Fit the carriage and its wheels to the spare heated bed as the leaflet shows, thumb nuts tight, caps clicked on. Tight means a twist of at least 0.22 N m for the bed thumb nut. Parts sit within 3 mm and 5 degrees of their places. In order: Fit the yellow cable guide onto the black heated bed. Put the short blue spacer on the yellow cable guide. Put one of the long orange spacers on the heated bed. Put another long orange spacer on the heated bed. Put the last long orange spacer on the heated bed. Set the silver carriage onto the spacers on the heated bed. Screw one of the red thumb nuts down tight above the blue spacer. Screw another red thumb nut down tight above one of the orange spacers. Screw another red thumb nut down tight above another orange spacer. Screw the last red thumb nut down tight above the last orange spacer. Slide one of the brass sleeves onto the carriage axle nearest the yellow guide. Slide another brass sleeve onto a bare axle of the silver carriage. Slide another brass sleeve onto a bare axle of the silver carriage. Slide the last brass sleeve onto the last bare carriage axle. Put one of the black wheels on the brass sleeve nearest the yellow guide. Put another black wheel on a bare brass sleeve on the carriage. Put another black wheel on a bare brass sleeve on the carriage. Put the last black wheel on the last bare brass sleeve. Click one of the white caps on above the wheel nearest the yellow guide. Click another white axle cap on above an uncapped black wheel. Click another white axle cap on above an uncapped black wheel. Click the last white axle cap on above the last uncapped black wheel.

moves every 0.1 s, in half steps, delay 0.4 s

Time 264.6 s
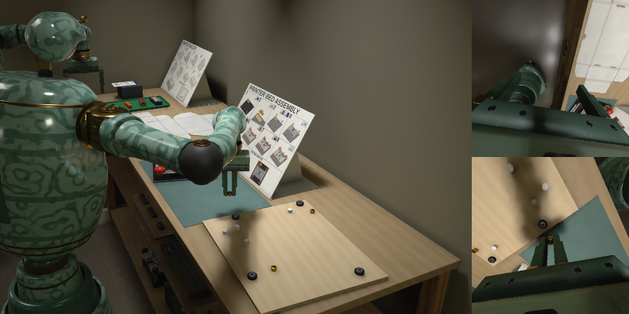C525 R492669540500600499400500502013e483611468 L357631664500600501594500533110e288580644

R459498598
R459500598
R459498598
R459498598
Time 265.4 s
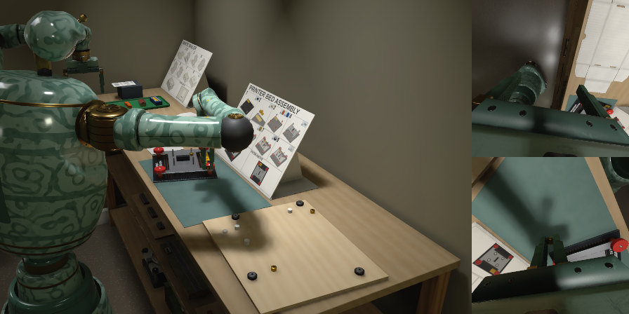C525 R474669583500600499400500501013e498611515 L357631664500600501594500533110e288579644

R466502585502498499500
R475510564
R485518541
R494514518
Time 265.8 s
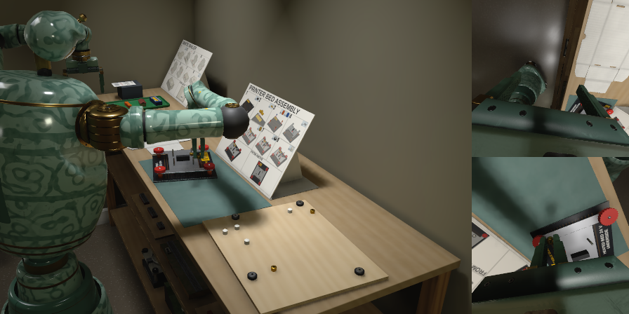C525 R466669604500600499400500501013e494612538 L357631664500600501594500533110e288579644

hold
R500500500
hold
hold
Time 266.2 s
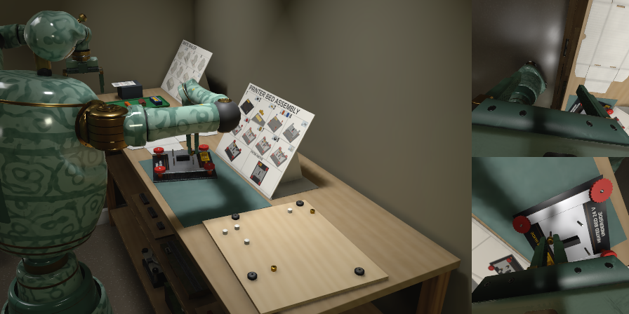C525 R462672614500600499400500500013e490614548 L357631664500600501594500533110e288579644

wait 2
R502504499
R500510500
R500512500
R499508498
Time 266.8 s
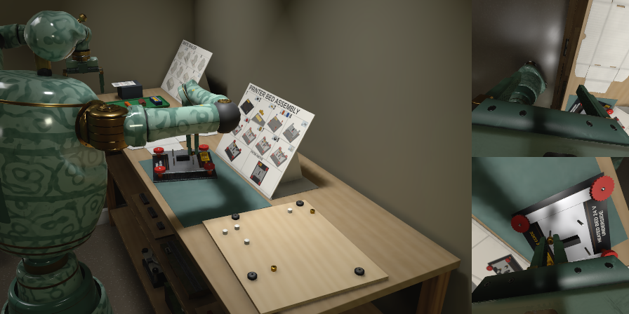C525 R462672614500600500400500500013e490614548 L357631664500600501594499534110e288579644

R499508498
R499510498
R500508500
hold
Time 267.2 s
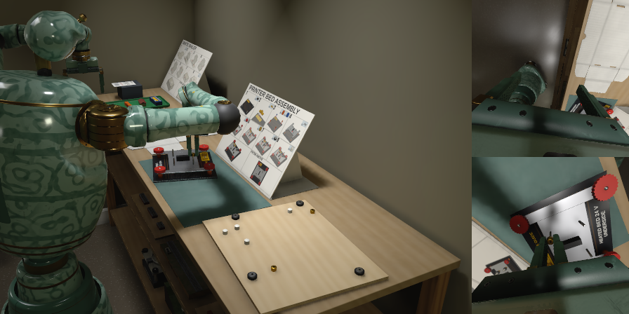C525 R462675614500600500400500500013e490615548 L357631664500600501594499533110e288579644

hold
R500510500
R500520500
R500524500501500502500
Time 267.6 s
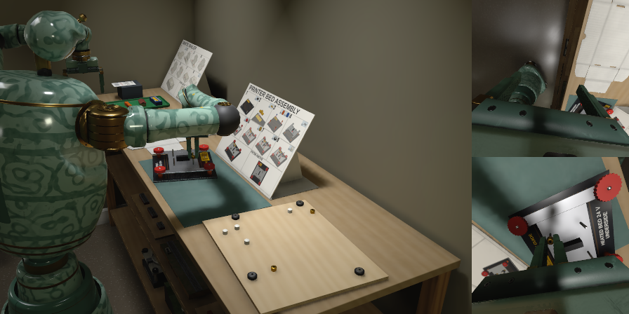C525 R462676614500600500400500500013e490616548 L357631664500600501594499533110e288579644

R500520500
R502514499
R500510500
hold
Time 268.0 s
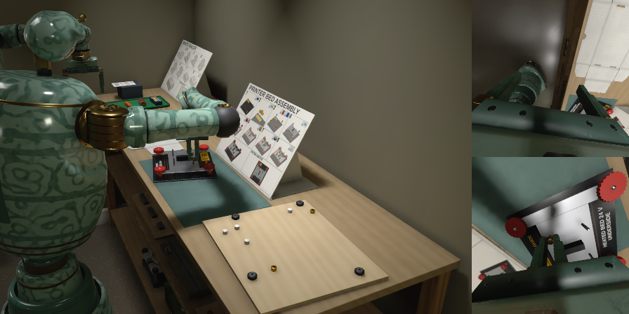C525 R462680614500600500400500500013e490618548 L357631664500600501594499533110e288579644

hold
R500502500500500500513
hold
hold
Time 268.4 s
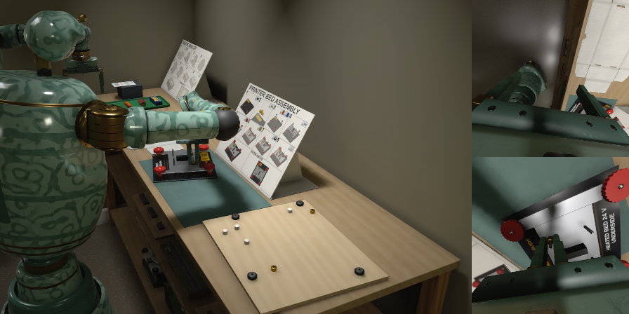C525 R462682614500600500400500500013e489619547 L357631664500600501594499533110e288579644

R499498498
hold
hold
hold
